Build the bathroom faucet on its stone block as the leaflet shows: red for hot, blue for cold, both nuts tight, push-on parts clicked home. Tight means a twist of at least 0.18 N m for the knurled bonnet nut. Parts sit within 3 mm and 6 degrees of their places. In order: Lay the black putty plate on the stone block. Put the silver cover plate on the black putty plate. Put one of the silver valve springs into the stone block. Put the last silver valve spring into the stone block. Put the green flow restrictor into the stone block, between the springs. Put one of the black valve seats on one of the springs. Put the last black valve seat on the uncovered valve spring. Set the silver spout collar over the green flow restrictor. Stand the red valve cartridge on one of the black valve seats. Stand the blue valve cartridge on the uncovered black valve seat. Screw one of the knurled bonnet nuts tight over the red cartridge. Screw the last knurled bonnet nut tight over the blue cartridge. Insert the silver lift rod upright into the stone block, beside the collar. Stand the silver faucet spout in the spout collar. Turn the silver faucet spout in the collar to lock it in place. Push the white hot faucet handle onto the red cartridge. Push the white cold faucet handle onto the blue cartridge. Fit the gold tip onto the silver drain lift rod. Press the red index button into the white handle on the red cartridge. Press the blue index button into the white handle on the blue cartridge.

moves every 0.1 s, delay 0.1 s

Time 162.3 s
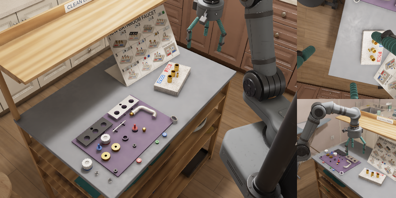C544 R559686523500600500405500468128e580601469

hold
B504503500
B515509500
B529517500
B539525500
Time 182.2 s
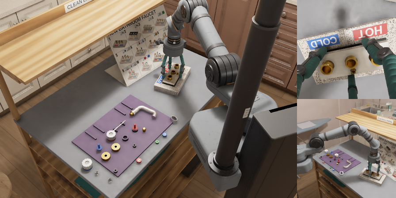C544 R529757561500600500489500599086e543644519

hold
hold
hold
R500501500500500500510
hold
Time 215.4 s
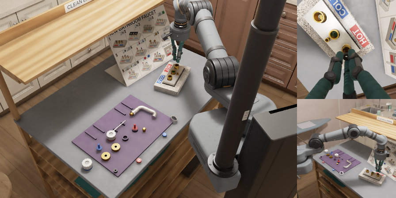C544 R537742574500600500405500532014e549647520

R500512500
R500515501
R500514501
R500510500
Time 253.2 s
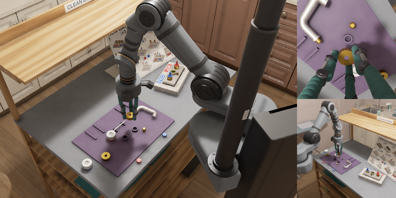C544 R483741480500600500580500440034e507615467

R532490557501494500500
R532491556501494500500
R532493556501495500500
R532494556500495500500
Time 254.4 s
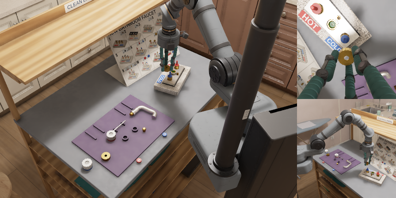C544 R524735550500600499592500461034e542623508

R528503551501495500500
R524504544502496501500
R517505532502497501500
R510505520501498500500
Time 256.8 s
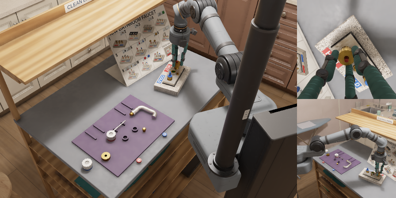C544 R537748574500600500595500469034e553647524

hold
R500501500
hold
hold
R500500500500523500500
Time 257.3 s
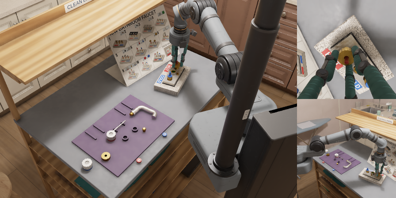C544 R537749574500600500595500469034e553648524

R500500500500546500500
R500500500500555500500
R500500500500555500500
R500500500499555500500
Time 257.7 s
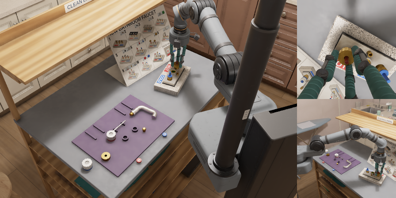C544 R537749574500600500565500424034e552648524

R500500500499556500500e495505497
R500500500500556500500
R500500500500556500500
R500500500499555500500
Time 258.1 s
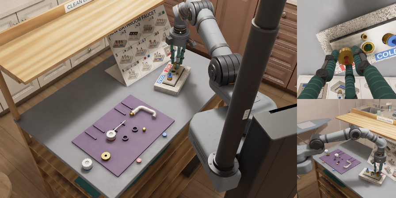C544 R537749574500600501488501401034e550649523

R500500500499555500500
R500500500500556500500
R500500500500556500500
R500500500500556501500e497507496
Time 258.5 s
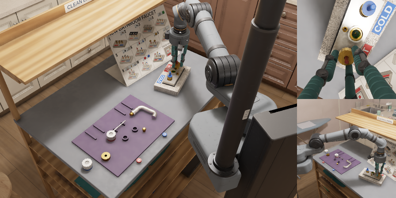C544 R537750574500600500419501442034e549650522

R500500500500555501500
R500499500500555500500
R500499500500556501500
R500499500500556501500
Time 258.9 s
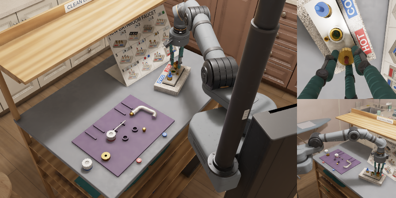C544 R537750574500600500405500531034e547654520

R500499500500555500500e497511497
R500499500500555500500
R500499500500556501500
R500499500500556501500
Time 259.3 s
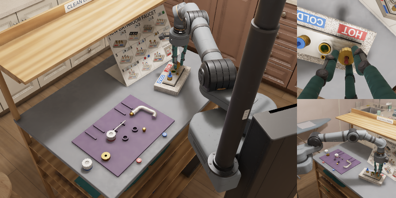C544 R537750574500600500450500587034e546657518

R500499500500556501500
R500499500500555501500
R500499500499555501500
R500499500500556501500e499513497
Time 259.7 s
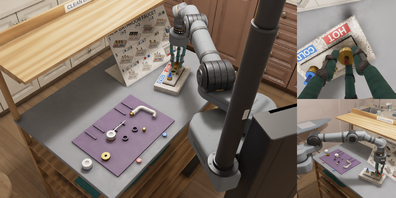C544 R537750574500600500540500592034e546661517

R500499500500556500500
R500499500500556500500
R500499500500552500500
R500499500499532500500
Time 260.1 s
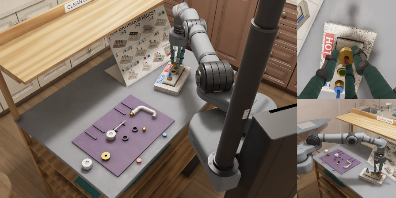C544 R537750574500600501591500541034e545665516

R500499500500511500500
hold
hold
R500499500500499500510
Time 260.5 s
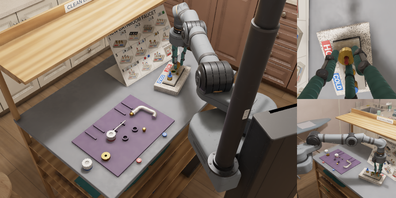C544 R537750574500600500599500514034e545666516

R500499500500494500509
R500499500500476500500
R500500499500457500500
R500501500500448500500
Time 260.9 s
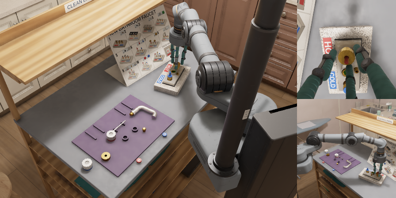C544 R537749574500600501593500537043e545665516

R500500500500446500500
R500500500500446500500e501493502
R500500500500447500500
R501500500500447500500
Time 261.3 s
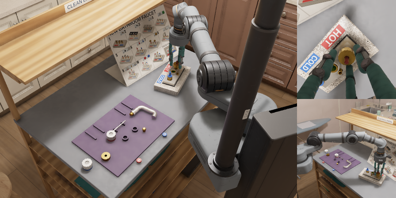C544 R537749574500600500528500596043e546661517

R500500500500446500500
R500500500500446500500
R500500500500447500500
R500499500500447501500e503493502
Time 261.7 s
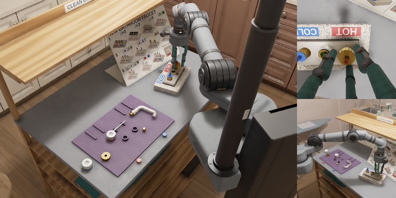C544 R537750574501600500459500591043e546657519

R500500500500446501500
R500500500500446500500
R500500500500447500500
R500500500500447500500
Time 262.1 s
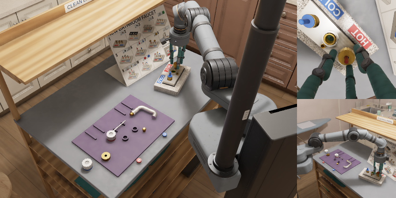C544 R537750574500600500403500525043e547653520

R500499500500447500500
R500500500500446500500
R501500500500446500500
R500500500500447501500
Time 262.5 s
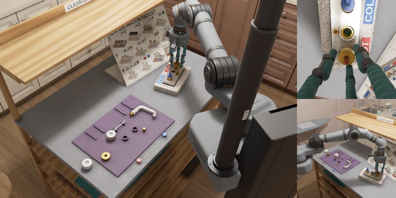C544 R537749574500600500415501447043e549650522

R500500500500447501500
R500500500500446500500
R500500500500446500500e502498501
R500500500500447500500
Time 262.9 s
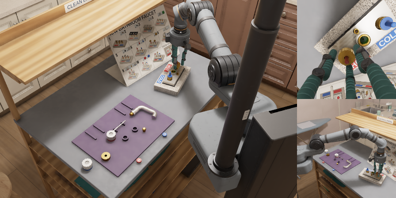C544 R537749574500600500469500405043e550649523

R500500500500447500500
R500500500500446500500
R501500500500446500500
R500500500500447500500
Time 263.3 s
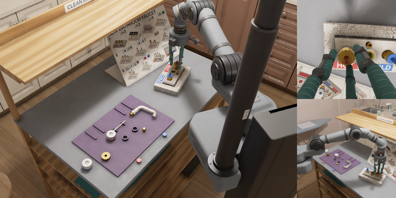C544 R537750574500600500556500417043e552648524

R500500500500450500479
R500500500500467500500
R500500500500490500500
R499500500500519500500
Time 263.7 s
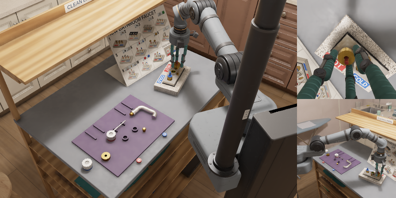C544 R537750574500600500588500453036e553648524

R500500500500543500500
R500500500500553500500
R500500500500554500500
R500500500500554500500e494502496
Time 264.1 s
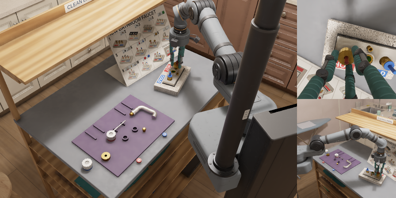C544 R537750574500600500545500411034e552648524

R500500500500554500500
R500499500500554500500
R500499500500554500500
R500499500500554500500
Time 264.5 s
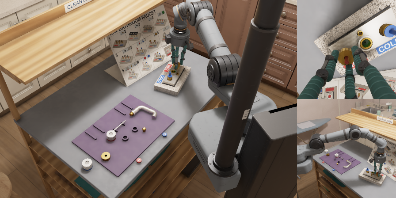C544 R537750574500600500466500406034e550649522

R500499500500555500500
R500499500499554500500
R501499500499554500500
R501499500500554500500e496508495
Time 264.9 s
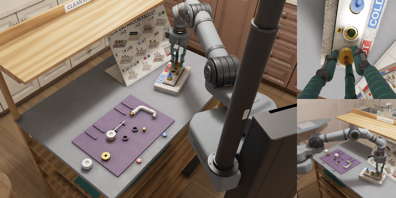C544 R537750574500600500405500469034e548651521

R501499500500554500500
R500499500500554500500
R501499500500554501500
R501499500500554501500
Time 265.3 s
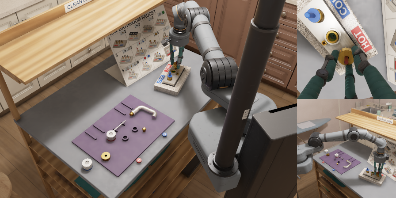C544 R537750574500600500408500538034e547654520

R501499500500554500500
R500499500500554500500
R500499500500554501500
R500499500500554500500e498510495
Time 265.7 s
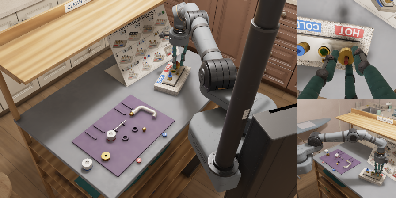C544 R537750574500600500473500596034e546658519

R500499500500555500500
R500499500500554500500
R500499500500554500500
R500499500500554500500
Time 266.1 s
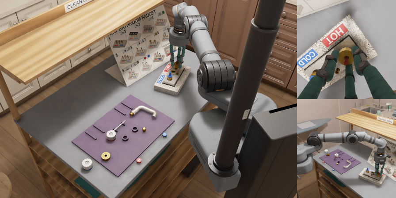C544 R537750574500600500543500590034e546661518

R500499500500554500500
R500498500500554500500
R500498500500550500500
R500498500500532500500
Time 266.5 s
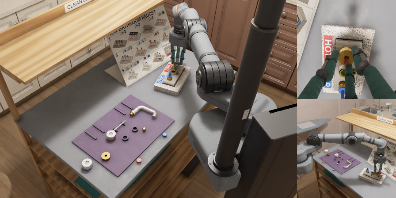C544 R537750574500600500597500524034e545665516

hold
hold
hold
R500498500500498500510
R500498500500494500509
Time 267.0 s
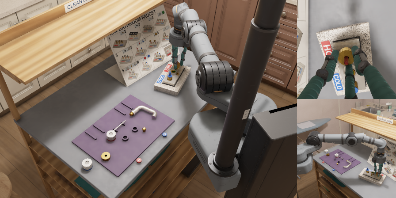C544 R537750574500600500599500513034e545666516

R500499500500476500500e499499500
R500501499500457500500
R500501499500448500500
R500500500500446500500
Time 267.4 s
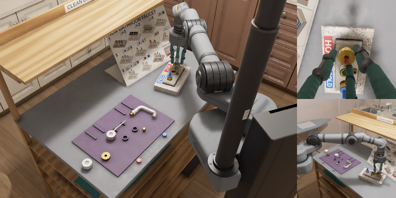C544 R537749574500600501584500555043e545663517

R500500500500446500500
R500500500500446500500
R500500500500447500500e501495501
R500500500500447500500
